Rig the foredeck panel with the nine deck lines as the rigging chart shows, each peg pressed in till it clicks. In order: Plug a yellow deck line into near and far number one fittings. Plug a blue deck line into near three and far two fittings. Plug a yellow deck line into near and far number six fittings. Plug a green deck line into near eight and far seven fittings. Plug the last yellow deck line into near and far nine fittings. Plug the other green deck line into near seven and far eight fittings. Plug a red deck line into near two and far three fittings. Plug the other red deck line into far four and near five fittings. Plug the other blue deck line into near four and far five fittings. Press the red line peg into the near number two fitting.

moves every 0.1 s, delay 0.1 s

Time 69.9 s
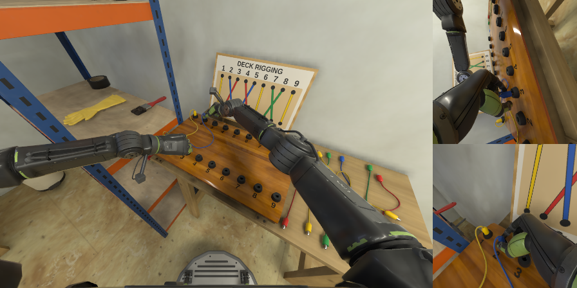C547 R489613413431571514522502597002t519535624i516559625m507545562r490543556l478542551e549576312 L466613354504570572400500506012t514472624i515432625m506456570r490459563l479461558e380560283 E500546

L506496501m500500502r500500502
Rt503536482i508464479 Lm500500502r500500502
L502498500m500500502r500501501
hold
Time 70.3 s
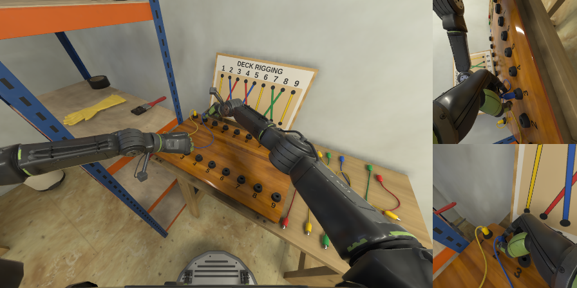C547 R489613413431571514522502597002t519535624i516558625m507545562r490543556l478542551e549576312 L468612354504570572400500506012t514472624i515434626m506456573r490459565l479461560e380559284 E500546

hold
L501499498t501496501i501506500
L501499497
Lt501495500i501506500
L501500498t500494500i500506500
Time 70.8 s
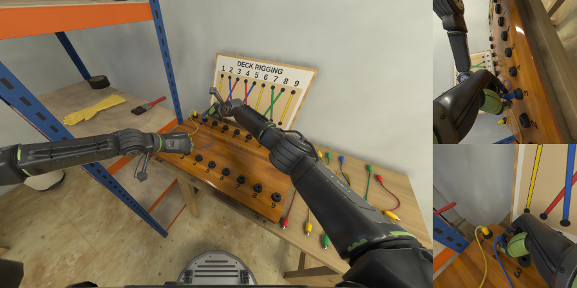C547 R489613413431571514522502597002t519535624i516558625m507545562r490543556l478542551e549576312 L468612354504570572400500506006t515469625i516439626m506456574r490460566l479461560e380559284 E500546

Lt500499500i500506500
Lt501492497i501509497
Lt503477491i504522490m500500497r500499498l500500498
Lt505463482i507532481r500500497l501500497
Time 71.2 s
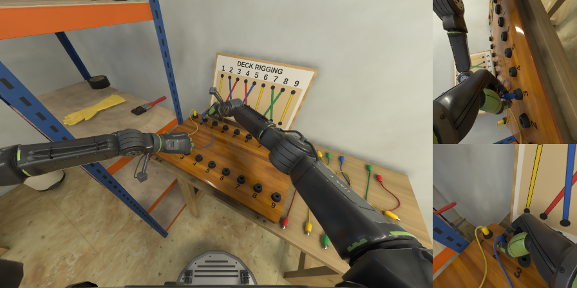C547 R489613413431571514522502597002t519535624i516558625m507545562r490543556l478542551e549576312 L468612354504570572400500506003t515467625i516442626m506456574r490460566l479461560e380560284 E500546

Lt505462480i507535479m500500497r500500497
Lt505465483i507532482m500500497r500500497l501499497
Lt504474489i505525488m500500497r500500497
L501500499501500500500t503482494i503518493m500500497r500500497l500500498
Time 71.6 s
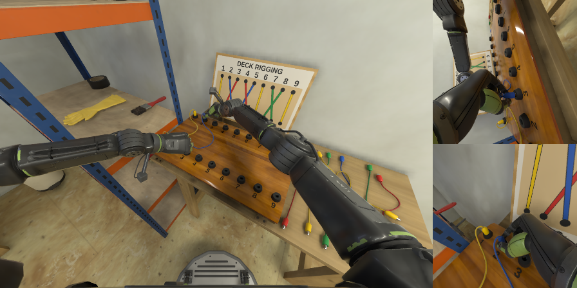C547 R489613413431571514522502597002t519535624i516558625m507545562r490543556l478542551e549576312 L468612354504570572400500506000t514465624i516443625m506456570r490460562l479460556e380560284 E500546

L501500500502500499500t503483494i503517493m500500497r500500497l500500498
L500501500502500499500t503479492i504520491m500500497l500500498
L500503500t504475490i505524489m500500497r500499497l500499498
L500506500500497500500t504472488i504529486m500500497l500499498
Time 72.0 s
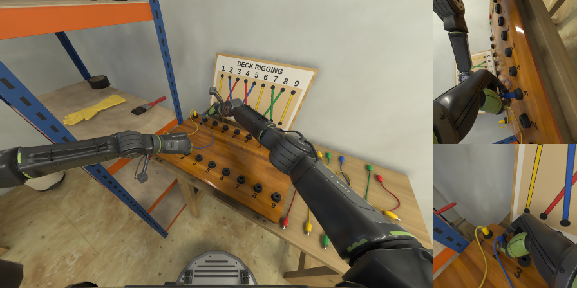C547 R489613413431571514522502597002t519535624i516559625m507545562r490543556l478542551e549576312 L468612354506568573400501506000t515464624i519442626m506456566r490460559l479460553e380561283 E500546

L499508500500493500500t505470486i504532482
L500508500500489501500t507467484i507535480m500499498r500499499l500499499
L500508500499486501500t509466483i508536479
L500508500499485501500r499499499
